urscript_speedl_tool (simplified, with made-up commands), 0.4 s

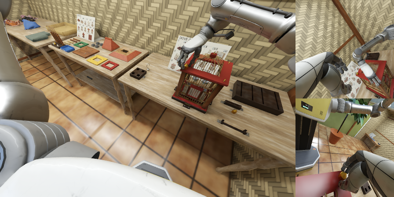R 216 304 494, -1 100 1, -96 0 -28, 30, tips 15 28 134, 26 74 136, 7 74 135, -11 44 71. L 37 3 518, 32 94 13, -87 34 -35, 42, tips 14 -22 134, 25 -80 135, 7 -80 135, -11 -80 131. Base. Camera 584, 0 77 64, 100 0 0

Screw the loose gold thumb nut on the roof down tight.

right: speedl(in_tool([0.000, -0.001, 0.005, 0.00, 0.00, 0.00]), a=5)
right: rq_move(180)
right: set_thumb([0.000, 0.000, 0.000])
right: set_index([0.000, 0.000, 0.000])
right: set_middle([0.000, 0.000, 0.000])
right: set_ring([0.000, 0.000, 0.000])
left: speedl(in_tool([0.000, 0.000, 0.000, 0.00, 0.00, 0.00]), a=5)
left: rq_move(152)
left: set_thumb([0.000, 0.000, 0.000])
left: set_index([0.000, 0.000, 0.000])
left: set_middle([0.000, 0.000, 0.000])
left: set_ring([0.000, 0.000, 0.000])
set_base([0.000, 0.000, 0.000])
